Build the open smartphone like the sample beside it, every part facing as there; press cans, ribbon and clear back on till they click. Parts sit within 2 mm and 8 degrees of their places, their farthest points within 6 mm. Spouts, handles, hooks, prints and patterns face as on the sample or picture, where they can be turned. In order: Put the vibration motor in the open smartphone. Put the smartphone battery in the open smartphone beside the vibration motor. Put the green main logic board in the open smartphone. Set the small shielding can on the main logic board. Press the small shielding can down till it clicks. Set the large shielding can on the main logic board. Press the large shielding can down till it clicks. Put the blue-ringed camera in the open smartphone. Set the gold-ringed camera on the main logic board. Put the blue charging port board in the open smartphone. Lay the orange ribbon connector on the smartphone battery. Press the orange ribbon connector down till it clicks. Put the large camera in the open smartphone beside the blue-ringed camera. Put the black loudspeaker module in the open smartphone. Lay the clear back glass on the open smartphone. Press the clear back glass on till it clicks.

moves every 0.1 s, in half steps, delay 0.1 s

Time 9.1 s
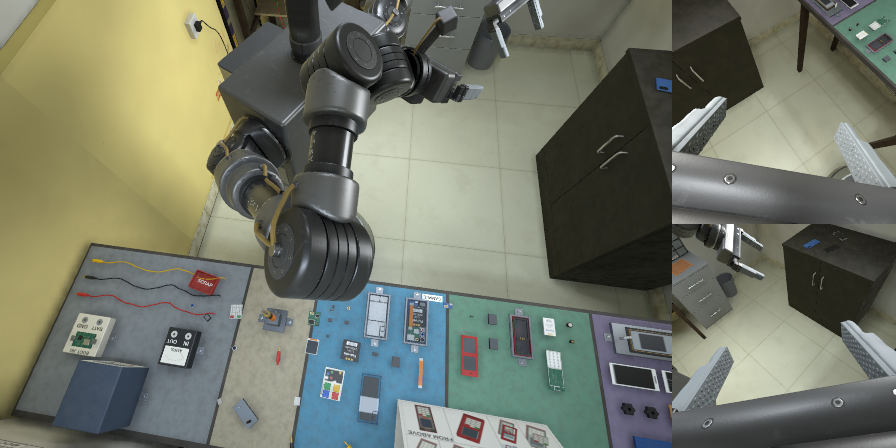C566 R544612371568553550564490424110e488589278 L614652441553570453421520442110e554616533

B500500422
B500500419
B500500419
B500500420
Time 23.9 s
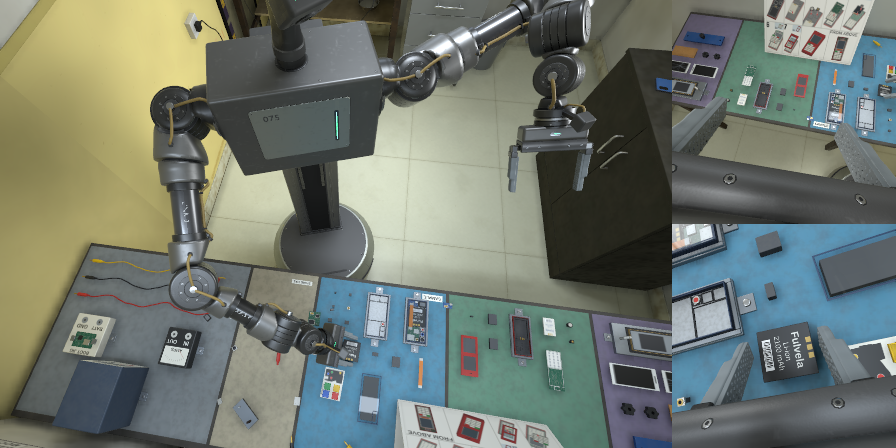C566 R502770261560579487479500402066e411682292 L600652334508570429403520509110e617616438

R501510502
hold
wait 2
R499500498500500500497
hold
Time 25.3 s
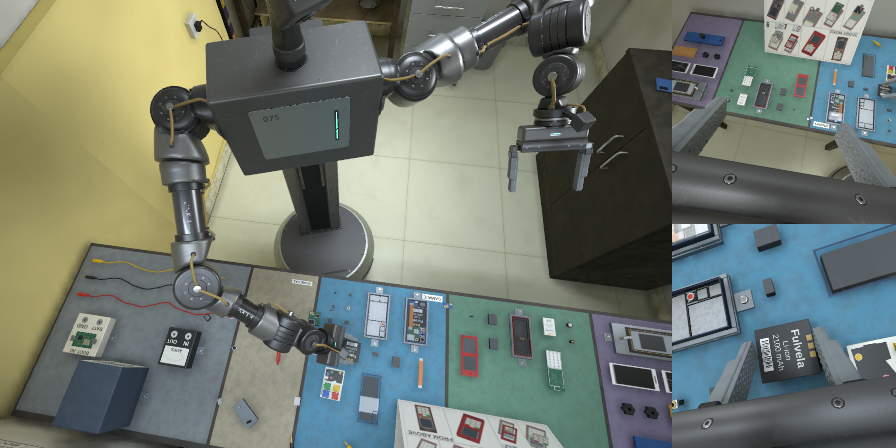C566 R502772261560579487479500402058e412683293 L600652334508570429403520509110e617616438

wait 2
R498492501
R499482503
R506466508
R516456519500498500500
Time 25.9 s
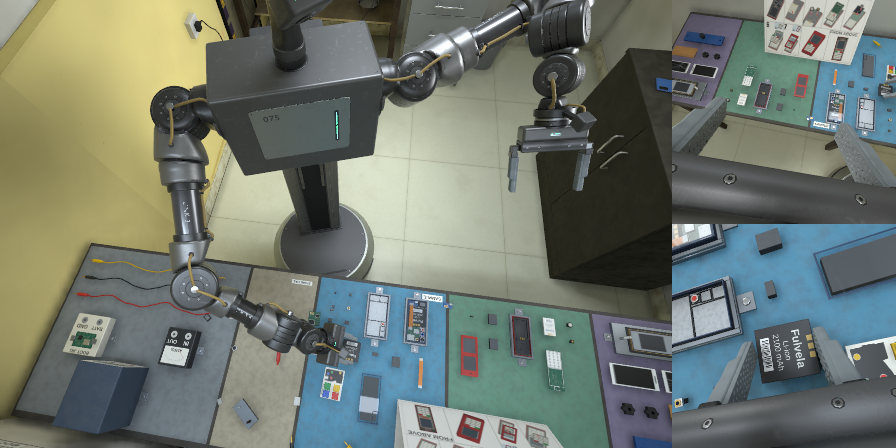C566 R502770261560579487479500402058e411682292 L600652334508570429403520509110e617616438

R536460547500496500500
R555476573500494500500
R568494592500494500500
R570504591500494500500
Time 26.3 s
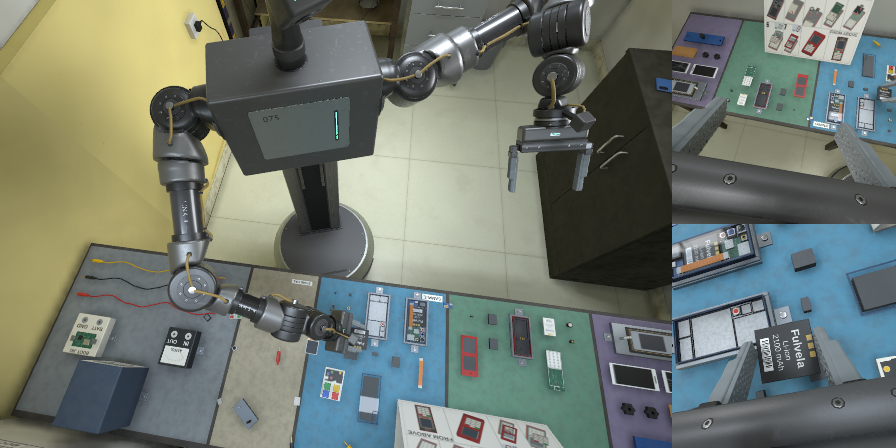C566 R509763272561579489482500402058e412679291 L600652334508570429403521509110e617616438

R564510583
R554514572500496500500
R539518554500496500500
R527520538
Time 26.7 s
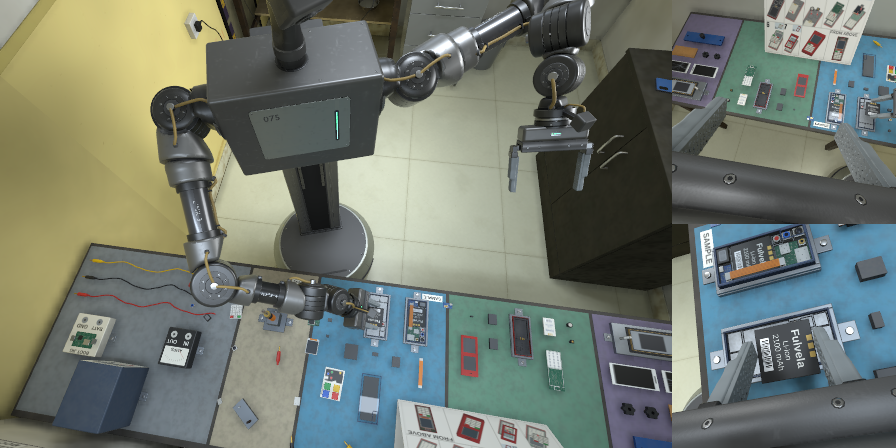C566 R521766288561579491485500401058e421684294 L600652334508570429403520509110e617616438

R513514518
R503506507
hold
hold
hold
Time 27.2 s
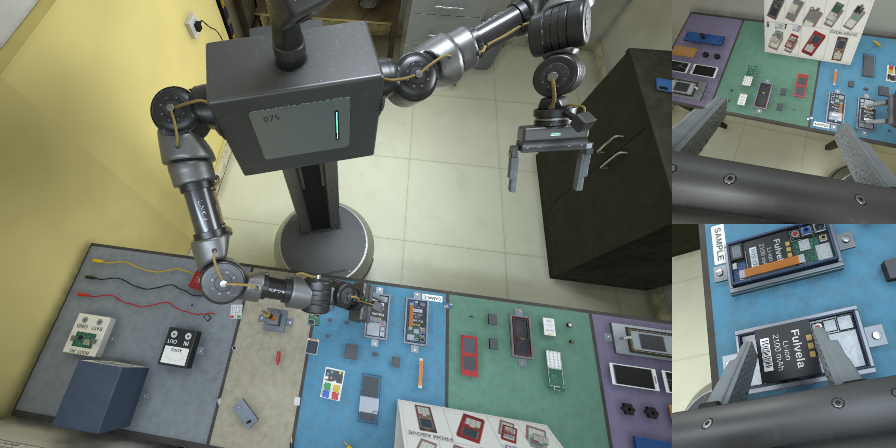C566 R524768291561579491486500401058e424686296 L600652334508570429403520509110e617616438

R500506500
R500514500
R500518500
R499516498
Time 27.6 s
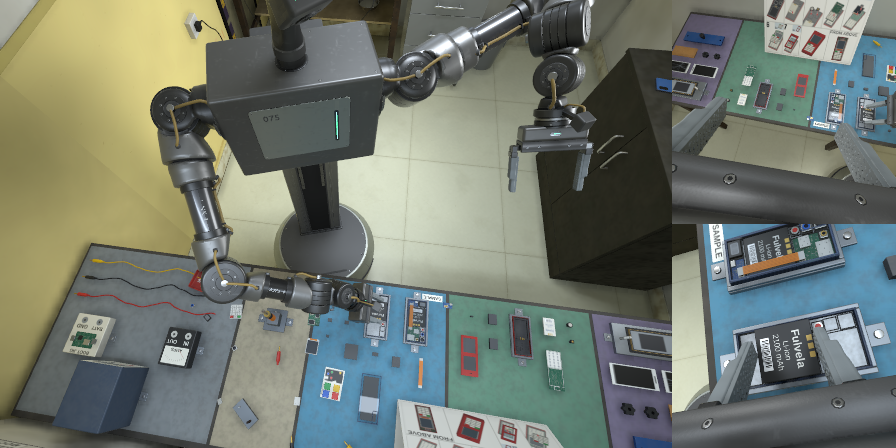C566 R524770291561579491486500401058e425687296 L600652334508570429403520509110e617616438

R500510500
R498506501500500500505
hold
hold
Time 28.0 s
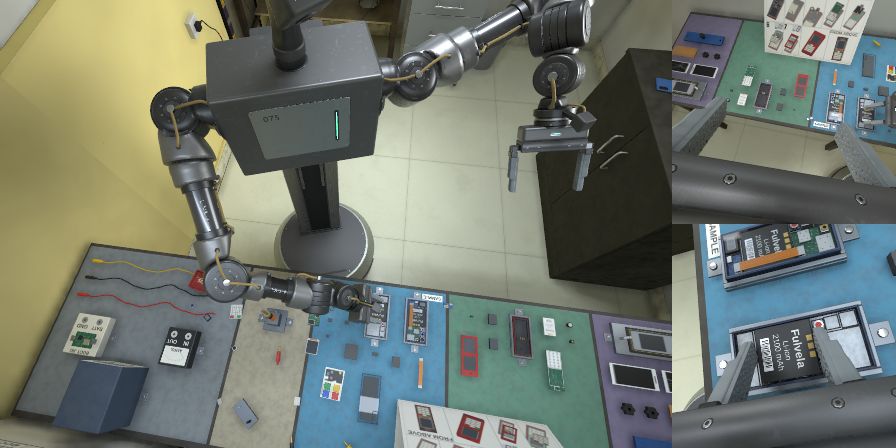C566 R524772291561579491486500401060e425688297 L600652334508570429403520509110e617616438

R500500500
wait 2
R500492500
R497484499
R490466494500504500500e488476484
R479452484499508498500
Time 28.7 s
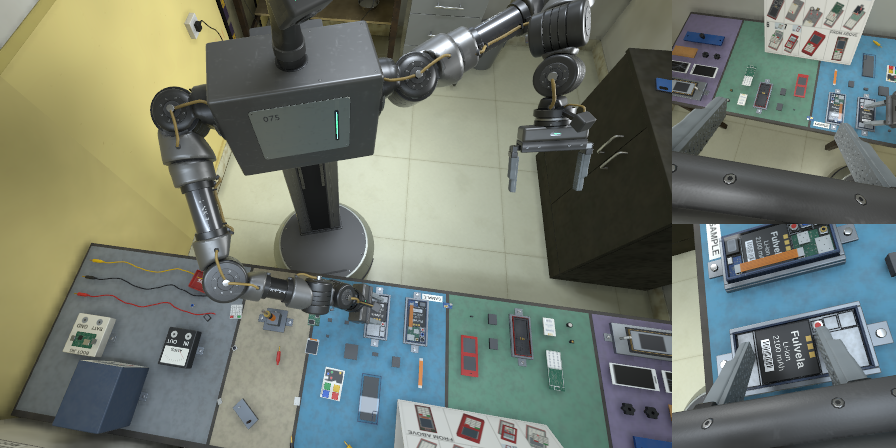C566 R524770291561579491486500401063e425687297 L600652334508570429403520509110e617616438

R456446463499514498500
R431452444499520498500
R417460433500524500500
R414464430499524498500
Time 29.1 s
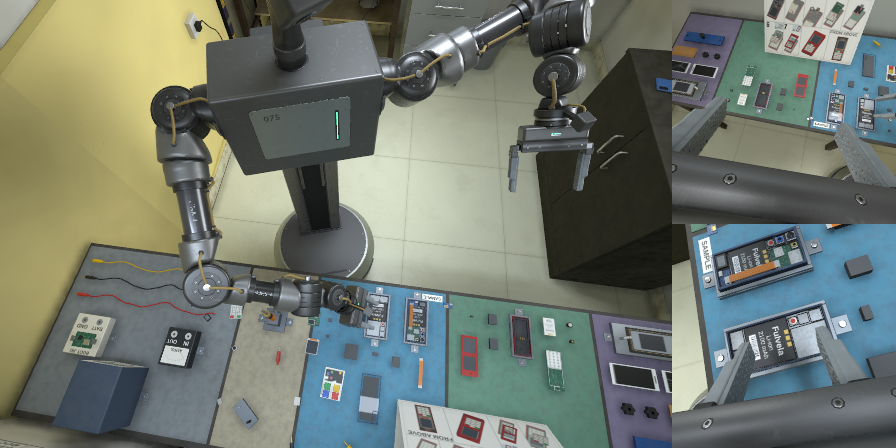C566 R516761285560578485477499403063e416681292 L600652334508570429403520509110e617616438

R413464429499524498500
R414466430499524498500
R415466430499524498500
R414468430499524498500
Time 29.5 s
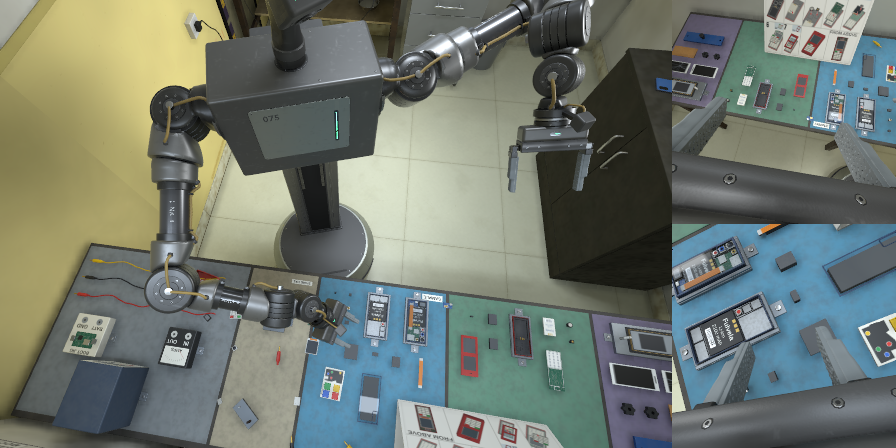C566 R499754270558578475461499408063e399676289 L600652334508570429403520509110e617616438

R409470430499524498500
R407472436499524498500
R402480443499524498500
R396490450499524498500e427480515
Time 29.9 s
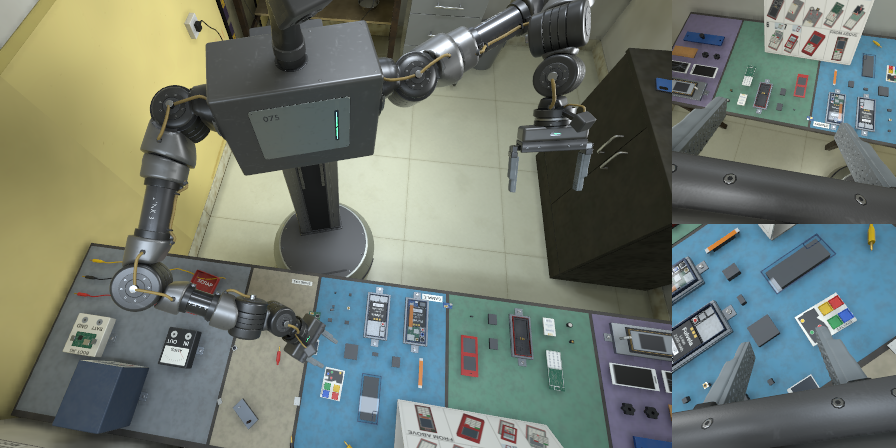C566 R481748257554577465446500416063e385672290 L600652334508570429403520509110e617616438

R392500461499524498500
R390508469500524500500
R386516475500526500500
R385518477499526498500
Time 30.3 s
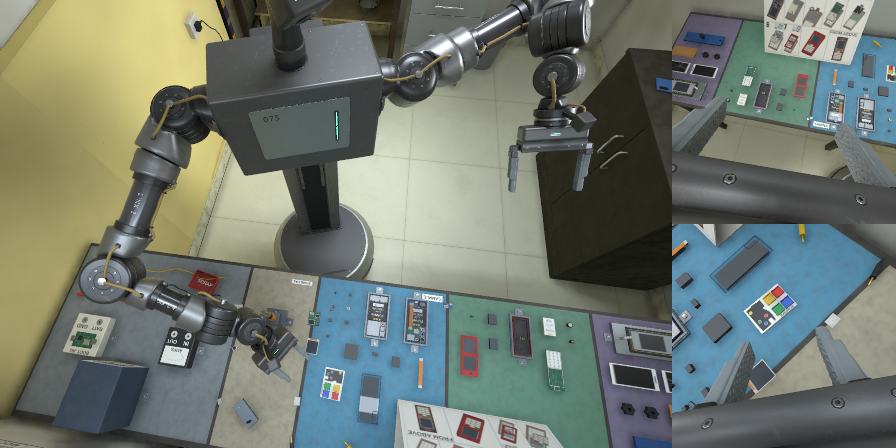C566 R460747248548576457433500426063e370669294 L600652334508570429403520509110e617616438

R386518479497524499500
R386518479497524499500
R388520478497524499500
R389520477499524498500
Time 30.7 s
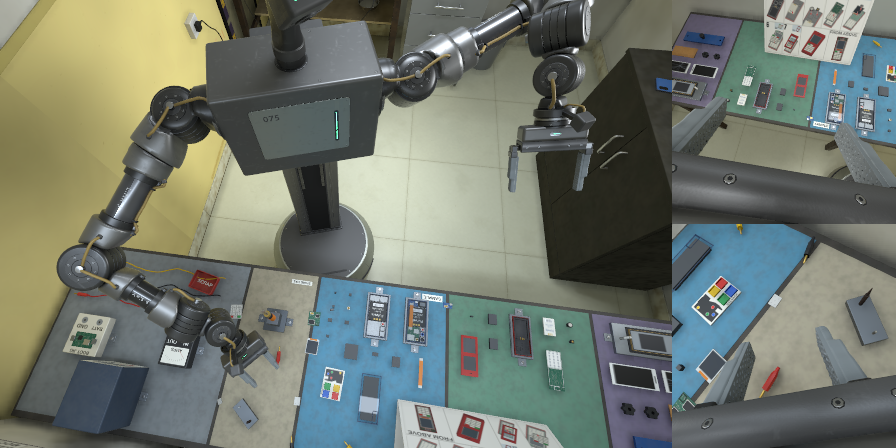C566 R438750243541575448421500438063e356670301 L600652334508570429403520509110e617616438

R392522478499524498500e457496531
R406522479497522499500
R424526481498518501500
R446526484500512500500
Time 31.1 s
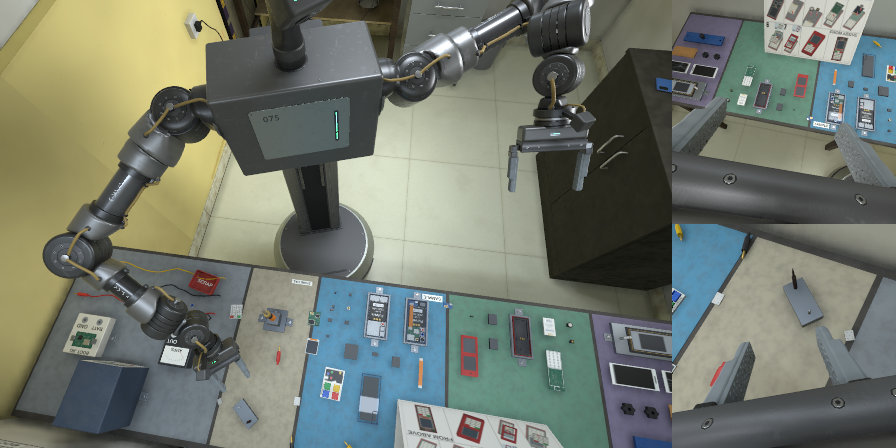C566 R417755239533574442413500452063e347670308 L600652334508570429403520509110e617616438

R471516490500508500500
R489508496
hold
hold
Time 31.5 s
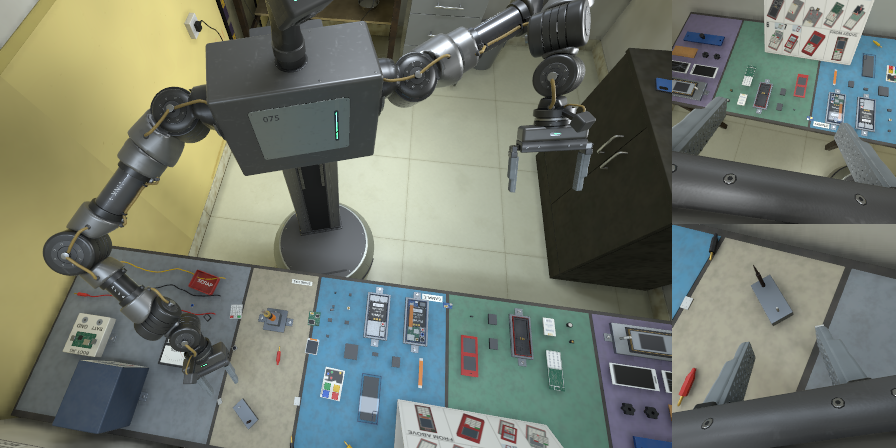C566 R409758236529574440410500457063e346671310 L600652334508570429403520509110e617616438

hold
L499502498
L499508494499500503500
L497518484498500505500
L494532469498500510500
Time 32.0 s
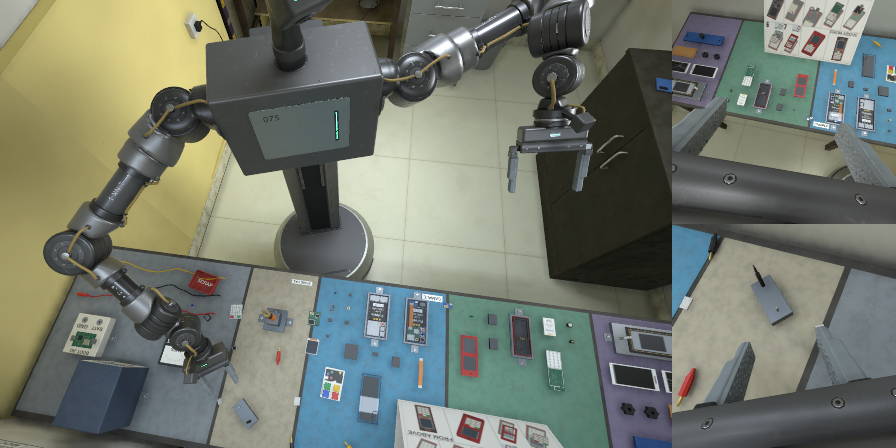C566 R409758236529574439410500457063e346671310 L599653334508570429402520509110e617617438

L490550456498498514500
L482566444498498519500e531552441
L473580435499498521500e534564428
L461594428499498521500e533572411
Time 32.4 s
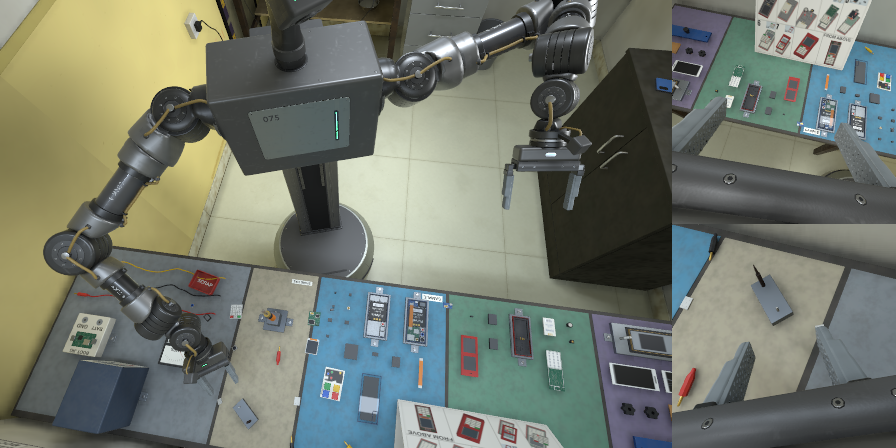C566 R410758236529574439410500457063e346671310 L598662326502570428401511508110e622623430

L449606425501498520500e528574400
L432616426503498521500e520580389
L418626431507498519500e511584379
L406630438507498514500e498580375
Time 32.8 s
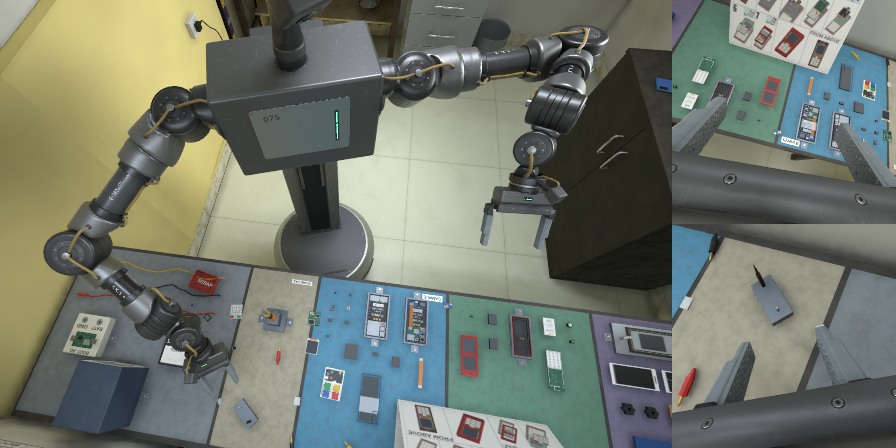C566 R410758236529574440410500457063e346671310 L588682311493570429400497507110e628638411

L396628450509500509500e487572371
L389626462510502506500e477570373
L389618476510502502500e467566376
L393610489509504496500e460556379
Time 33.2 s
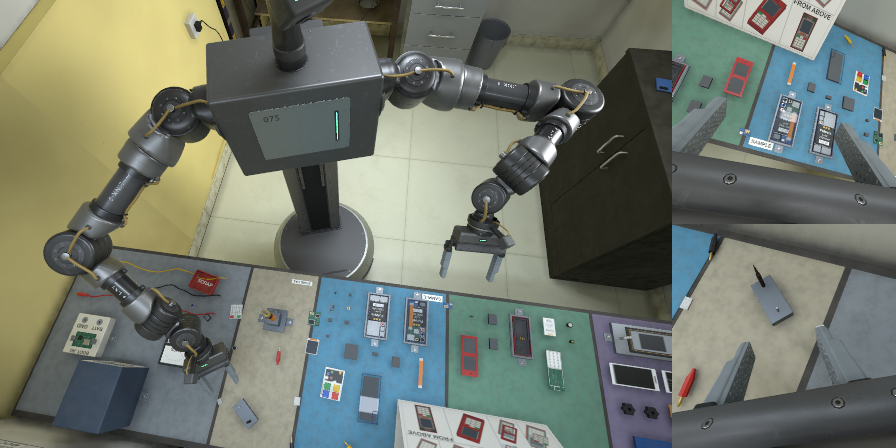C566 R410758236529574439410500457063e346671310 L569708300487573433401488506110e626653386

L402598500507506492500e452548390
L413586508506506490500e450540400
L426574511504506489500e450534413
L438560514502506490500e455526429
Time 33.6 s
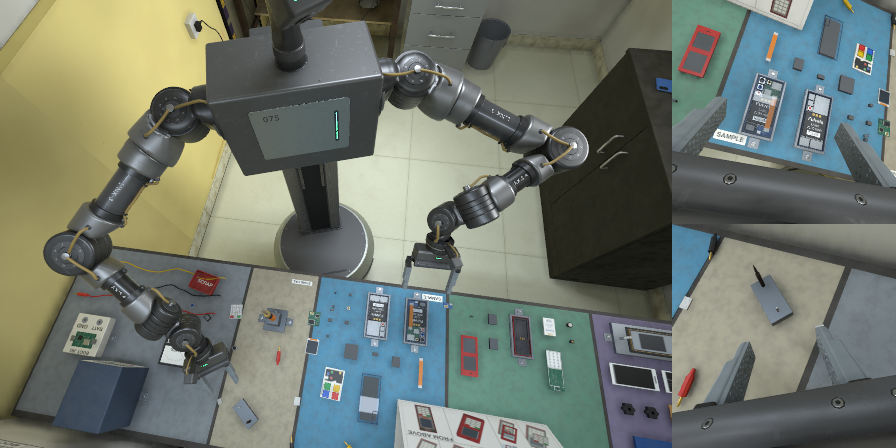C566 R410758236529574440410500457063e346671310 L549728299488577438401492509110e618664363

L453548513502506490500e459520442
L468534511500506491500e469512457
L479522508
L489510505501502497500
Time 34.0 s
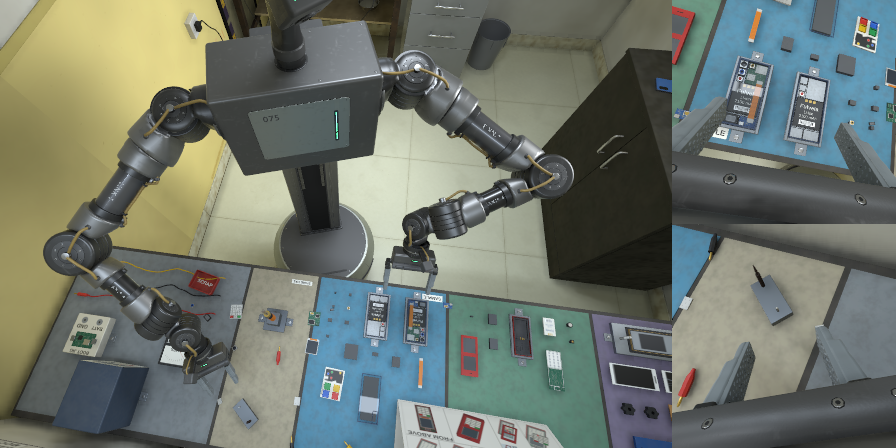C566 R410758236529574440410500457063e346671310 L539738301491579439401499513110e610668351

hold
hold
hold
L471512499500500500460
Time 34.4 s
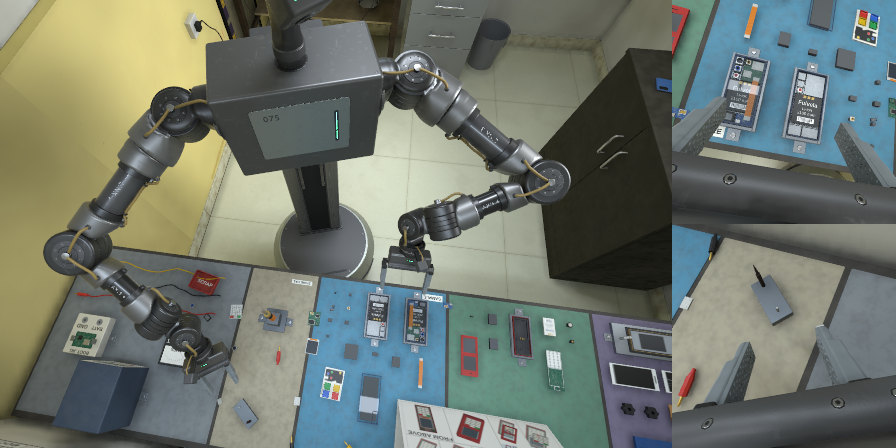C566 R410758236529574440410500457063e346671310 L538739302492579439401500513110e608668349

L440524495500500500460
L409534490500500500460
L398538487500500500460
L392544487500500500460
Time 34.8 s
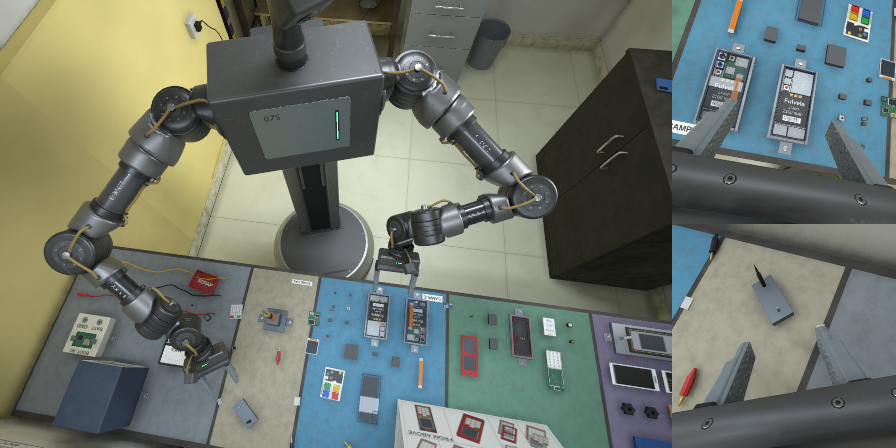C566 R410758236528574439410500457063e346671310 L528743301491579439401500514083e598672339

L396546490499500498460e375544433
L396548492499500498465e378548450
L398550491e389546467
L403552491
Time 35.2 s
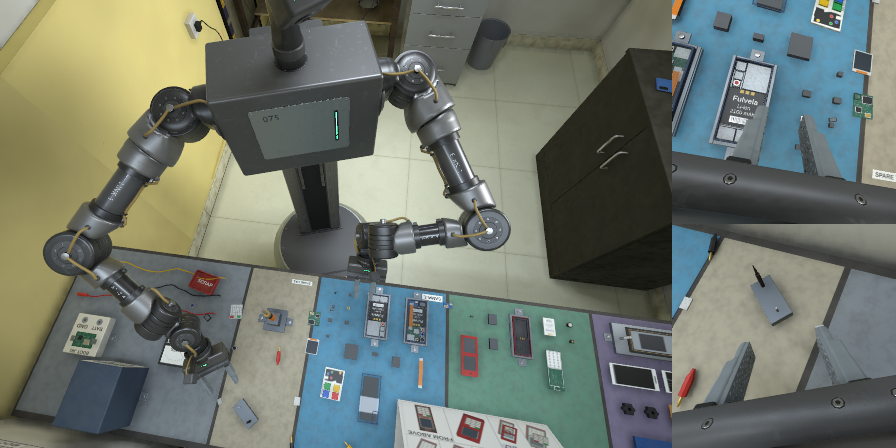C566 R410758236529574439410500457063e346671310 L507752298492579439401500514025e574681325

L411548489
L429542492
L449534496
L473520500
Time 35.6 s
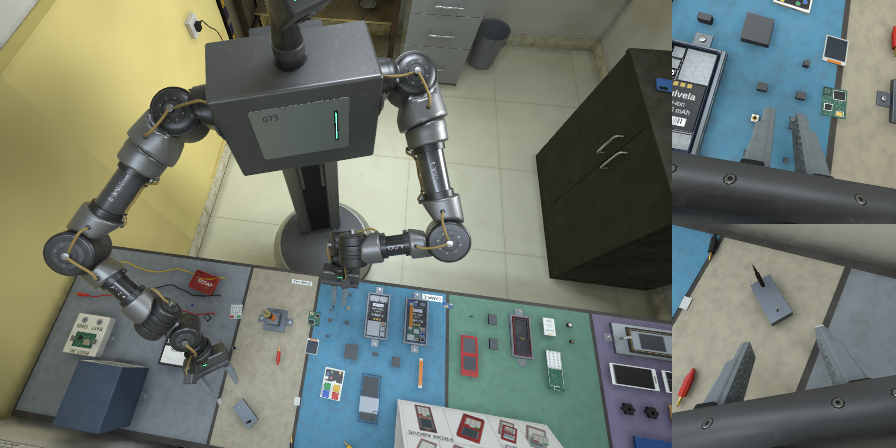C566 R409758236529574440410500457063e346671310 L489762296492579439401501514019e557688321

L489506501
hold
hold
hold
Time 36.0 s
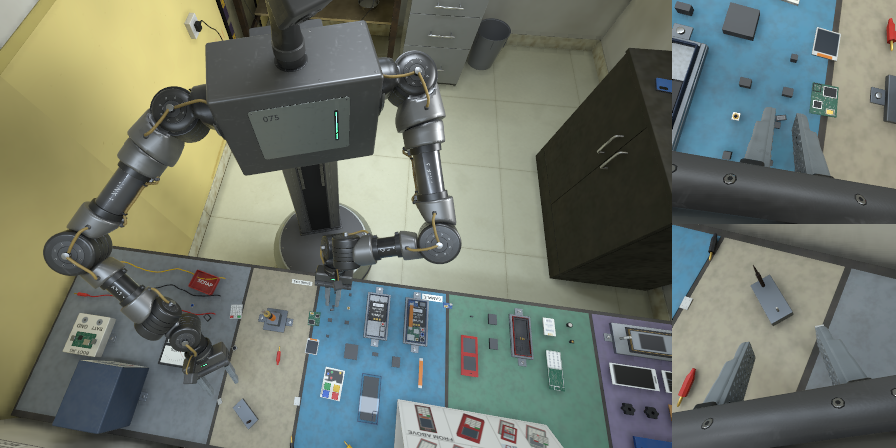C566 R410758236529574440410500457063e346671310 L485764295492579439401501514019e553689321

L489508490
L473516482500498500500
L460522472500496500500
L456526472501496502500
L460526472
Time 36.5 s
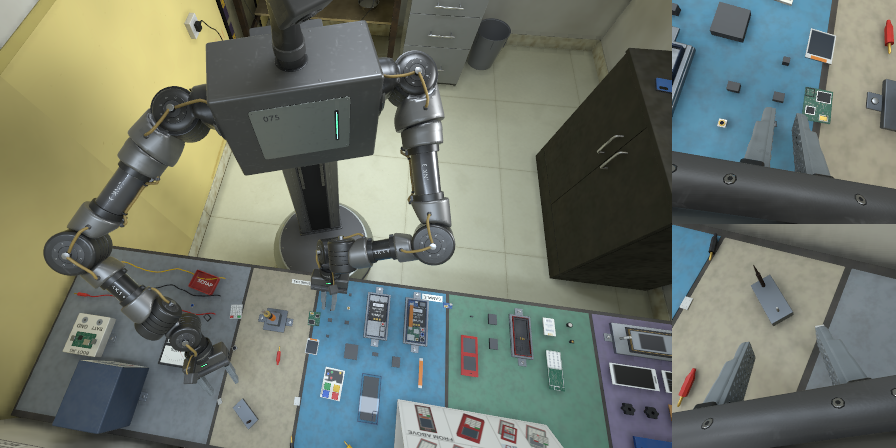C566 R410758236529574440410500457063e346671310 L481767292493579439401501512019e548689320

L467522478500498500500
L474520483500498500500
L481520489
L489516492498498501500
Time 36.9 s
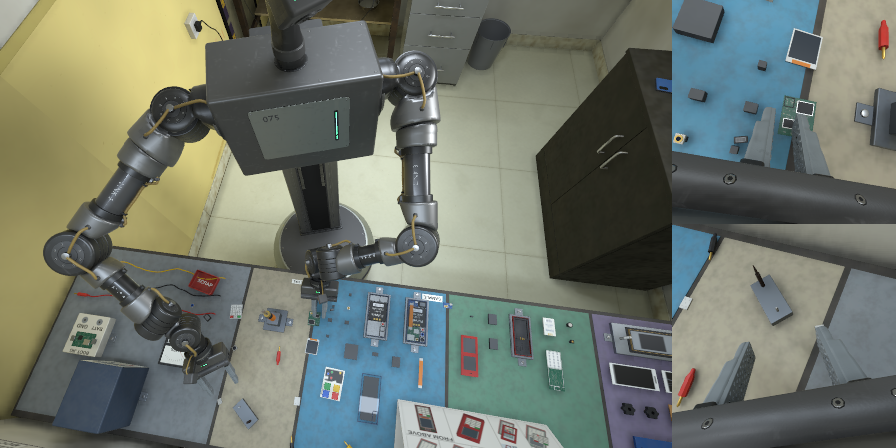C566 R409758236529574440410500457063e346671310 L474772287494579439401500511019e540689319

L494512496
hold
L501504502
hold
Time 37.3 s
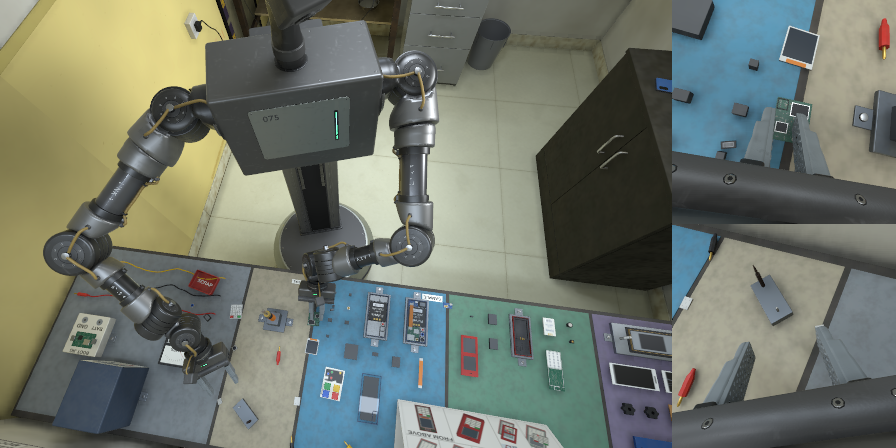C566 R410758236529574439410500457063e346671310 L473774286494578438400500510019e537690319

L503504501502500499497
hold
hold
L503504501500500500497
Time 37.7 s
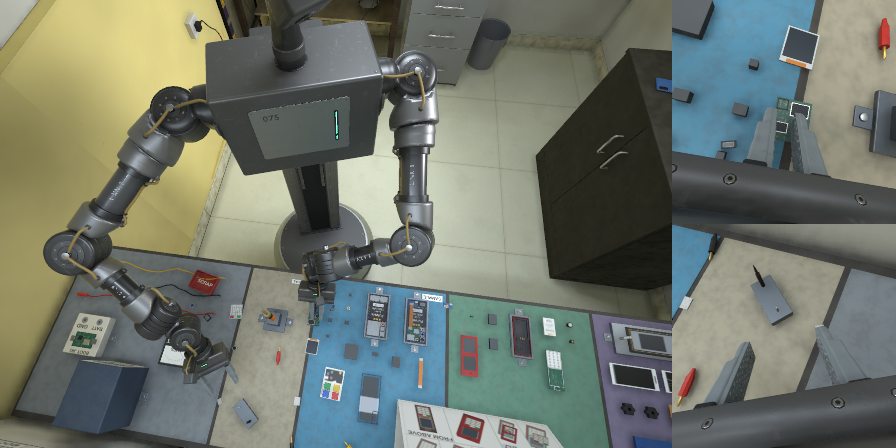C566 R409758236529574439410500457063e346671310 L473774286494578438400500510016e537690319

hold
L501504502502500499497
hold
hold
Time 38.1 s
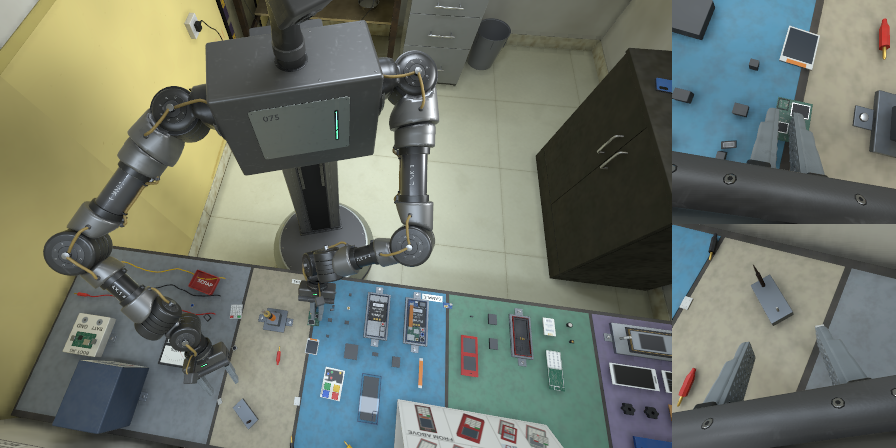C566 R410758236529574439410500457063e346671310 L473774286494578438400500510012e537690319

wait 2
L501498502501500502496
L503488501501500502509
L512468497
L526452494500502500500
